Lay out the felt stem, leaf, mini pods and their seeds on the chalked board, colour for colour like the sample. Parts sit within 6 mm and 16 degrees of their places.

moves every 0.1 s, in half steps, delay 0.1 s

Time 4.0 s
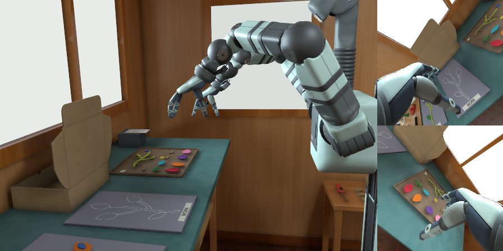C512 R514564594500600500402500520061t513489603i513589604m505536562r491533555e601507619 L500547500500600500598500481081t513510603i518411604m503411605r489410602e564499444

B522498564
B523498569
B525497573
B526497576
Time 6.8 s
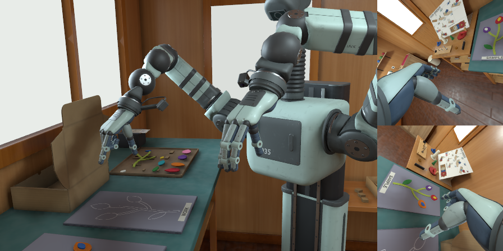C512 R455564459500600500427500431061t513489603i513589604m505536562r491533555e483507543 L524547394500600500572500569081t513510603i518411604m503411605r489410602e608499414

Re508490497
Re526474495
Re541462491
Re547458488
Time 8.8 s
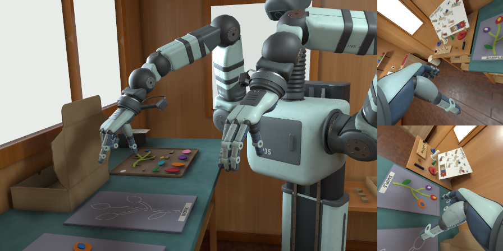C512 R455564459500600500428500431061t513489603i513589604m505536562r491533555e529488511 L524547394500600500572500569081t513510603i518411604m503411605r489410602e608499414

R501516526498502500500t500508500i500491499
R499522539t500509495i500490494
R497528551t500510490i500490489
R497536563500502500500t500510488i500492488
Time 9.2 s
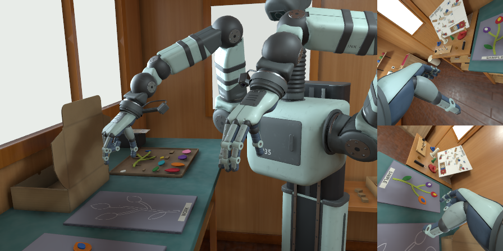C512 R455569467499600499427499432040t513502600i513574599m505536562r491533555e529489510 L524547394500600500572500569081t513510603i518411604m503411605r489410602e608499414

R497540574500504500500t500510491i500492492
R497544586500506500500t501510495i501491496
R496544594502508500500t501510498i501490499
R498542600502510500500t501506499i501495500e467498522
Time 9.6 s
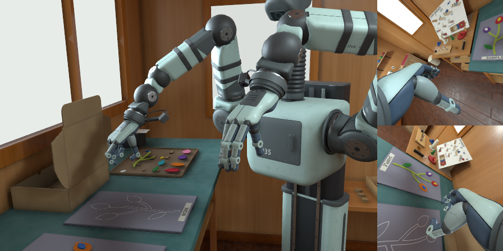C512 R454578485499600499424499435022t514515591i514563591m505536562r491533555e525487515 L524547394500600500572500569081t513510603i518411604m503411605r489410602e608499414

R496540602500512500500i501495500e466502514
R496536600500512500500t500504500i500496500e464508500
R496530600500512500500t500501500i500499499e458514491
R496528602500514500500t500505498i501492497m500500499r500500499e450518493
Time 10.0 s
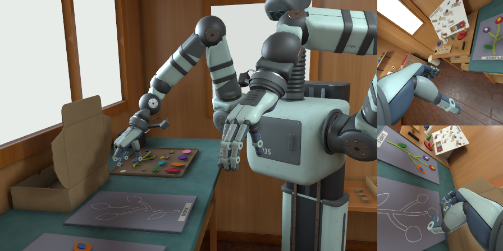C512 R452586504499600499419499441015t514519591i514558591m505536562r491533555e519488517 L524547394500600500572500569081t513510603i518411604m503411605r489410602e608499414

R496526604500516500500t500499500i500499500m501500500r500501500e443522498
R497524606500518500500t500502500i500500501e440520515
R497522608500518500500t500505499i500496499m500500499r500500499e445512542
R495522607500518500500t500499500i500501500m500500501r500499500e449512556
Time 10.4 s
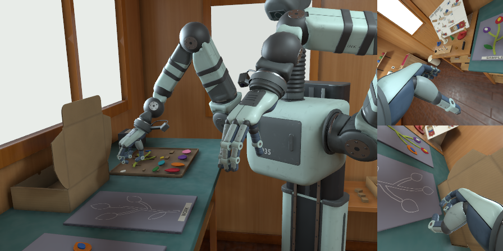C512 R451592527499600499413499452012t514522590i514556591m506536562r491534555e507492518 L524547394500600501572500569081t513510603i518411604m503411605r489410602e608499414

R495520607500518500500t500500501e448520550
R497518606502520500500t500499501r500500501e455520555
R496518604502522500500i500501501e465516563
R496518604500522502500e459526556
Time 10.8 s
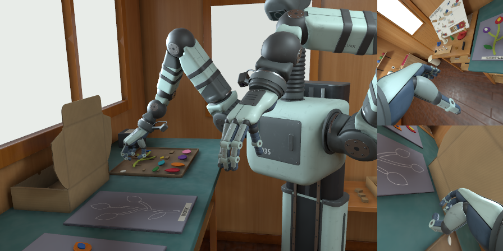C512 R450596551500600499406499465011t514523591i515556591m506536563r491533555e497495531 L523547394500600500572500569081t513510603i518411604m503411605r489410602e608499414

R497516606500522502500e460532550
R497516606500524500500
R496516604500524500500
R496516604500526500500e470536548
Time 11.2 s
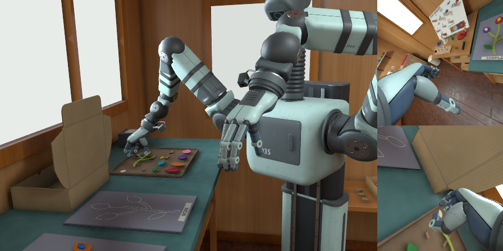C512 R448601577499600499401499484011t514523591i515557592m506536563r491534556e488502549 L523547394500600500572500569081t513510603i518411604m503411605r489410602e608499414

R497516606502530502500e467542540
R496518602502532502500
R497520596500532500500
R499520584500532500500
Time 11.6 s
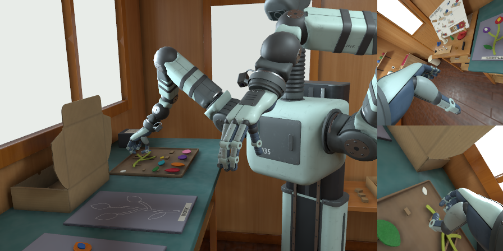C512 R446605600499600499400499507011t514523591i515556592m506536563r491534556e483510559 L523547394500600500572500569081t513510603i518411604m503411605r489410602e607499414

R499522565502530502500
R501522540502528502500
R502518522502522500500
R501508508
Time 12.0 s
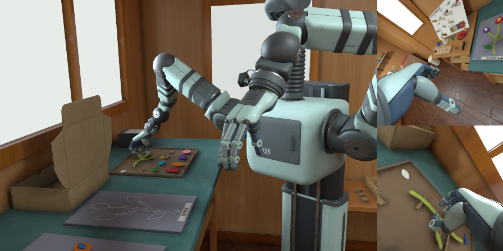C512 R446610610499600500404499527011t514523591i515556592m506536563r491534556e482514562 L523547394500600500572500569081t513510603i518411604m503411605r489410602e608499414

hold
R504498499500500502500
hold
hold
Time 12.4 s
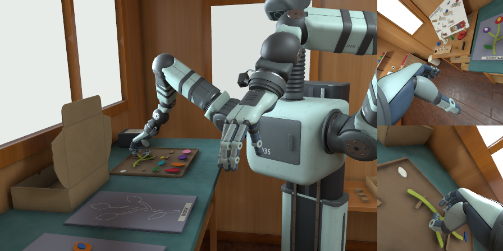C512 R446610610498600501404498529011t514523591i515556592m506536563r491534556e481514562 L524547394500600500572500569081t513510603i518411604m503411605r489410602e608499414

R502498500
hold
hold
R504496499
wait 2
R493504497
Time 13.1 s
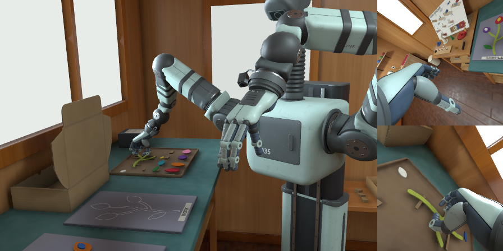C512 R446610610498600501404498528011t514523591i515556592m506536563r491534556e482514562 L523547394500600500572500569081t513510603i518411604m503411605r489410602e608499414

R482510493
R484516493
R493520497500500502500
R500520500
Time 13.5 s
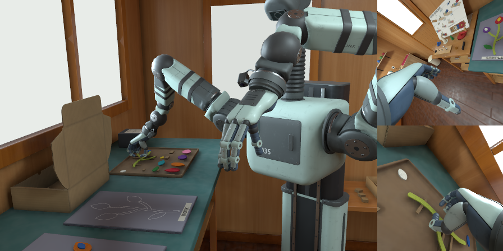C512 R443613609498600501404498528011t514523591i515556592m506536563r491534556e480516563 L523547394500600500572500569081t513510603i518411604m503411605r489410602e607499414

R502518500
R502512500
R502508500
hold
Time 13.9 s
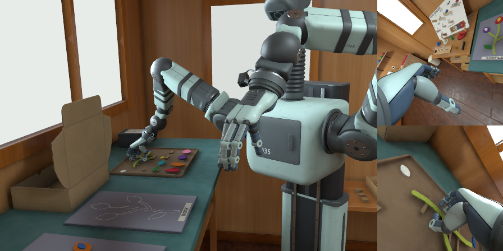C512 R443617609497600501404497528011t514523591i515556592m506536563r491534556e479518564 L524547394500600500572500569081t513510603i518411604m503411605r489410602e608499414

hold
hold
Rt500503500i500496500
Rt500505500i500495500
Ri500495500
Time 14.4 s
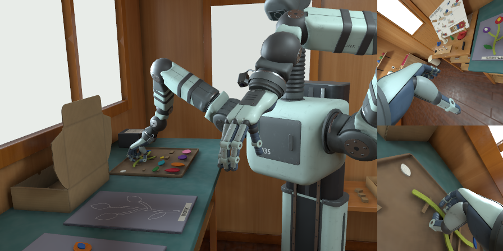C512 R443617609497600501404497528007t514525591i515553592m506536563r491534556e479518564 L524547394500600500572500569081t513510603i518411604m503411605r489410602e608499414

Ri501495500
Ri501495500
Rt500501500i500495500
Rt500502500i500495500
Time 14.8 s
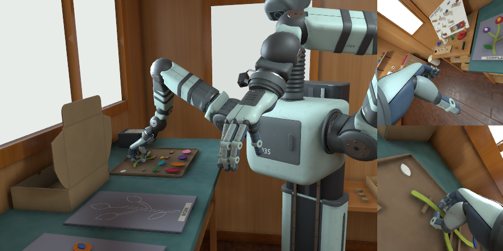C512 R442617609497600501404497528002t514528591i516548592m506536563r491534556e479518564 L523547394500600500572500569081t513510603i518411604m503411605r489410602e608499414

Rt500499500i500499500
Rt501502498i501498498m500500499r500500499
Rt501503498i501497497m500500497r500500497
hold
R502496500t500504498i500496498m500500497r500500498
R502494500m500500497r500500498
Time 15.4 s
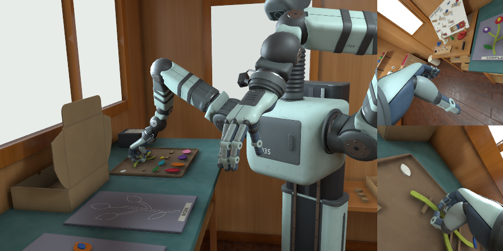C512 R442617609497600501404497528001t515528590i516547591m506536560r492534553e479518564 L523547394500600500572500569081t513510603i518411604m503411605r489410602e608499414

Rr500500498
Rm500500497r500500498
hold
Rm500500498r500501498
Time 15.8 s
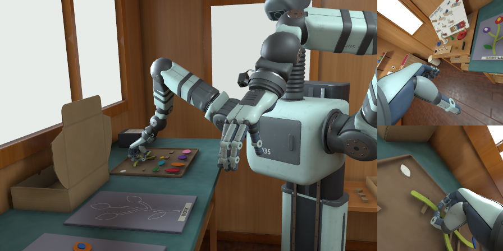C512 R442617609497600501404497528001t514528590i516547591m506536556r492534551e480518564 L523547394500600500572500569081t513510603i518411604m503411605r489410602e608499414

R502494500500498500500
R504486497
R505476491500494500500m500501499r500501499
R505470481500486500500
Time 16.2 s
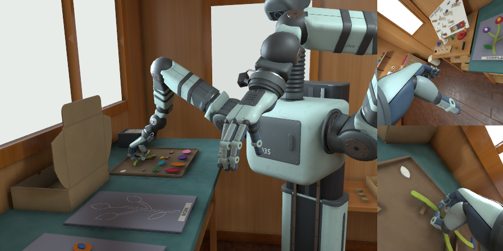C512 R442615608498600501404497527001t514528590i516547591m506536555r491535549e480517563 L523547394500600500572500569081t513510603i518411604m503411605r489410602e608499414

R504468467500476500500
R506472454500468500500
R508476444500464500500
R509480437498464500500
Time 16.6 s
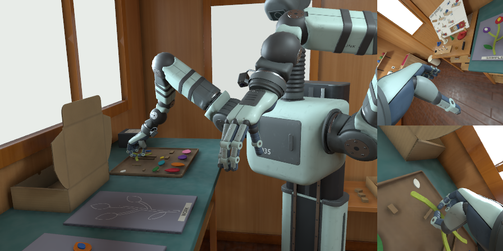C512 R443609600498600501400498507001t514528590i516546591m506537554r491536548e481513561 L524547394500600500572500569081t513510603i518411604m503411605r489410602e608499414

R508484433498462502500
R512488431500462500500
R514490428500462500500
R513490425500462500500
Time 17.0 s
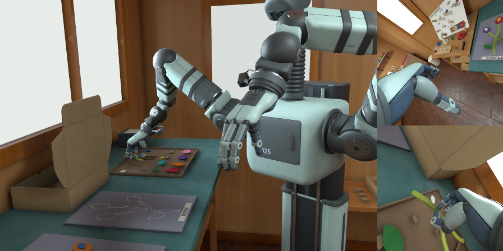C512 R445606585497600500402498479001t514528590i516546591m506537554r491536548e483510557 L523547394500600500572500569081t513510603i518411604m503411605r489410602e607499414

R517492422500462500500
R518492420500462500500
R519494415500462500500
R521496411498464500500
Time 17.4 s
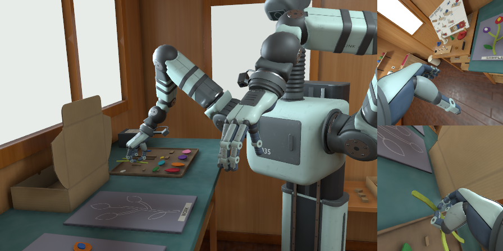C512 R449604565497600500414498449001t514528590i516546591m506537554r491536548e484506548 L523547394500600500572500569081t513510603i518411604m503411605r489410602e607499414

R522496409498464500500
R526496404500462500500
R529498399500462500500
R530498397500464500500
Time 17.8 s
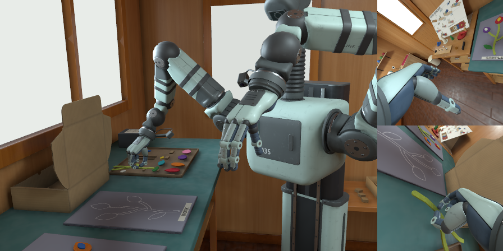C512 R453604547497600499430498429001t514528590i516546591m506537554r491536548e485504540 L523547394500600500572500569081t513510603i518411604m503411605r489410602e607499414

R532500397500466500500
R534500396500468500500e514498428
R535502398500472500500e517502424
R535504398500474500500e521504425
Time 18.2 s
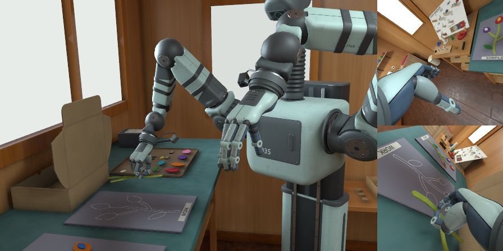C512 R461605521498600499452498412001t514528590i516546591m506537554r491536548e489503522 L524547394500600500572500569081t513510603i518411604m503411605r489410602e608499414

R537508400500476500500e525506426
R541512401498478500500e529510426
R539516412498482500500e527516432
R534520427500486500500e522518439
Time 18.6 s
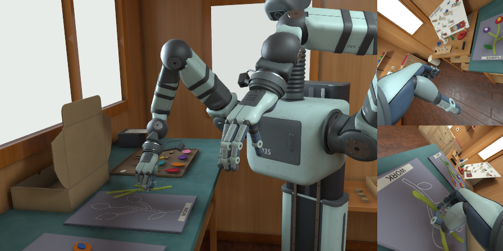C512 R469608499498600499467498406001t514528590i516546591m506537554r491536548e495505506 L524547394500600500572500569081t513510603i518411604m503411605r489410602e608499414

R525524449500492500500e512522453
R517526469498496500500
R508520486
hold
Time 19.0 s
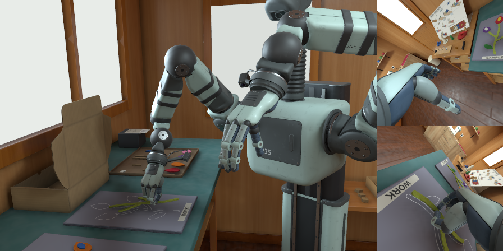C512 R473613491498600499471498404001t514528590i516546591m506537554r491536548e496508499 L524547394500600500572500569081t513510603i518411604m503411605r489410602e608499414

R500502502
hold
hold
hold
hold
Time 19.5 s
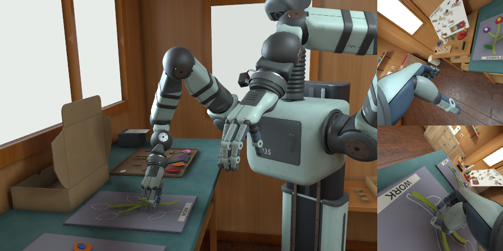C512 R473614491498600498471498404001t514528590i516546591m506537554r491536548e495509499 L524547394500600500572500569081t513510603i518411604m503411605r489410602e608499414

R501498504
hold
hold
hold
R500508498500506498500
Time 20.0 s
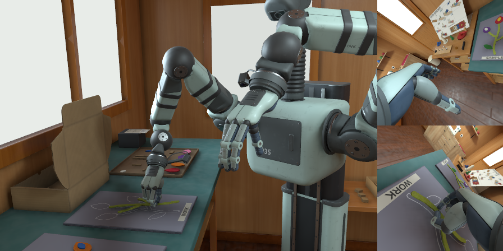C512 R473613491498600498471498404001t514528590i516546591m506537554r491536548e495509499 L524547394500600500572500569081t513510603i518411604m503411605r489410602e608499414

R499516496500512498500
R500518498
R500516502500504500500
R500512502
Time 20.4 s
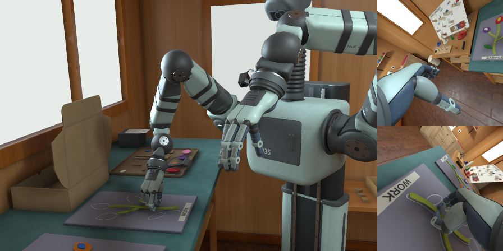C512 R473617490499600498466498406001t514528590i516546591m506537554r491536548e494512498 L524547394500600500572500569081t513510603i518411604m503411605r489410602e608499414

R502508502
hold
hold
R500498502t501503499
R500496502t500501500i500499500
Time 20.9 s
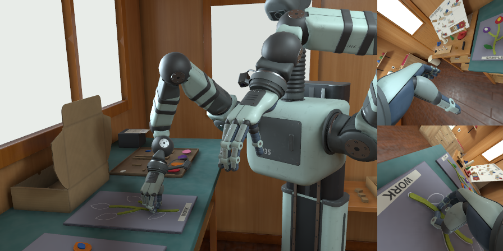C512 R473618490499600498465498406001t514528590i516546591m506537554r491536548e492513498 L524547394500600500572500569081t513510603i518411604m503411605r489410602e608499414

Rt500499500i500501500
R502494502
R500488502t500498500i500502500
R499480506t500496500i499506500m500499504r500499503
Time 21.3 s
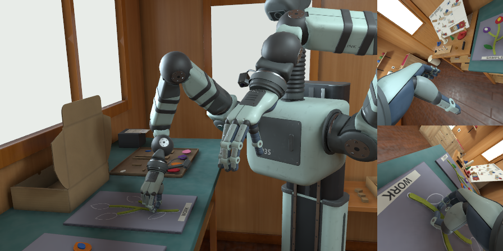C512 R473617490499600498465498406003t514527590i516547591m506537554r491536548e493512498 L524547394500600500572500569081t513510603i518411604m503411605r489410602e608499414

R493472518500502500500t500493501i499509500m500500505r500499504
R483464531500504500500t499490501i498511500m500500505r500499505
R476466549500506498500t499490500i499511500m500500504r500499504
R469470566502508498500e486482545
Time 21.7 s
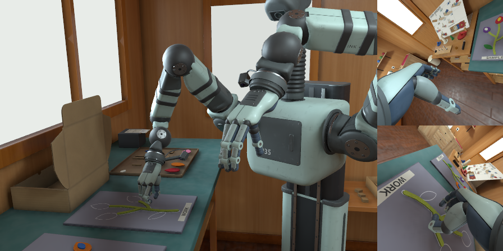C512 R469610497499600498463498407019t513517591i514560592m506537560r492534554e494506504 L524547394500600500572500569081t513510603i518411604m503411605r489410602e608499414

R466476583502514498500t500498500e479486553
R466480595502518498500m499500501r500500501e475490563
R470486603502520498500e473494568
R474490604502522498500m500500501
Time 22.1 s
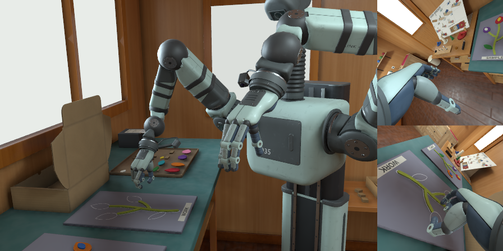C512 R461606517501600499451500413023t513515591i514563592m505537562r492534555e489503518 L524547394500600500572500569081t513510603i518411604m503411605r489410602e608499414

R482492607502524498500
R488494606502526498500
R493498607502530498500
R497498606502532498500
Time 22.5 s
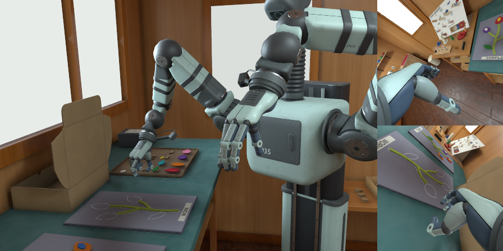C512 R458605537503600499437501422023t513515591i514563592m505537563r492534555e486503530 L524547394500600500572500569081t513510603i518411604m503411605r489410602e608499414

R503500607501532496500
R509502606501534496500
R514504601501536496500e495514550
R519506594501538496500e494514546
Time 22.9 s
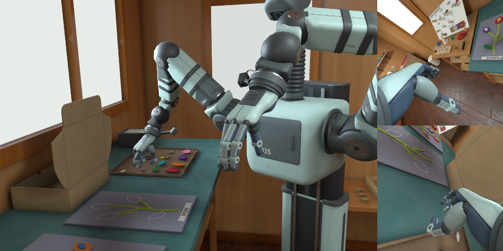C512 R459605564506600499417504444023t513515591i514563592m505537563r492534555e485505548 L524547394500600500572500569081t513510603i518411604m503411605r489410602e608499414

R521508584501538496500
R522510577501538496500
R524514567499536496500
R524518555499536496500
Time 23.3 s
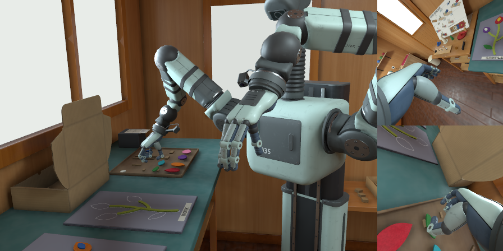C512 R463608581509600496405507469023t513515591i514563592m505537563r492534555e484508558 L524547394500600500572500569081t513510603i518411604m503411605r489410602e607499414

R519522539499534496500
R512522524499528496500
R506514509500516498500
R504504501
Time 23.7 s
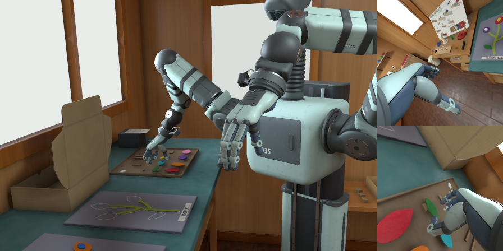C512 R466612587511599493401510489023t513515591i514563592m505537563r492534555e484511561 L523547394500600500572500569081t513510603i518411604m503411605r489410602e607499414

hold
hold
hold
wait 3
R504498497
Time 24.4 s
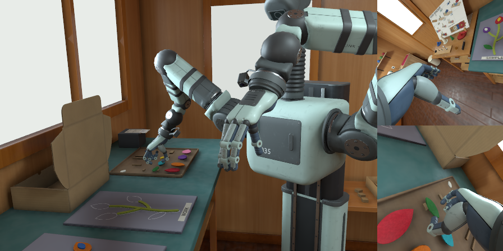C512 R466612587511599494401510489023t513515591i514563592m505537563r492534555e484511561 L523547394500600500572500569081t513510603i518411604m503411605r489410602e607499414

hold
R502498500
hold
R502500502502508500500t500501500
R498500502506522501500
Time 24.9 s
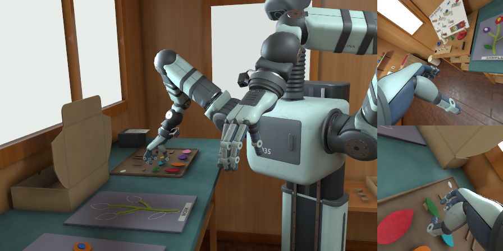C512 R466612587511599494401510489023t513515591i514563592m505537563r492534555e484511561 L523547394500600500572500569081t513510603i518411604m503411605r489410602e607499414

R496504503510528500500
R496512501510530498500
R498518500506524499500
R500518502504512499500
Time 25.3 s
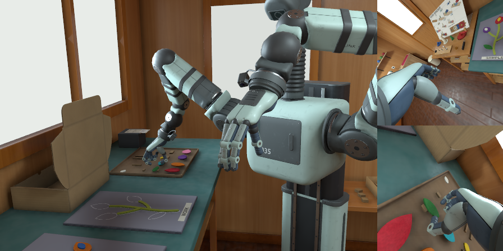C512 R465614587510599497401510509022t514516591i514563592m505537563r492534555e482510555 L524547394500600500572500569081t513510603i518411604m503411605r489410602e607499414

R502516502
R502512502
R502506500
R502502500
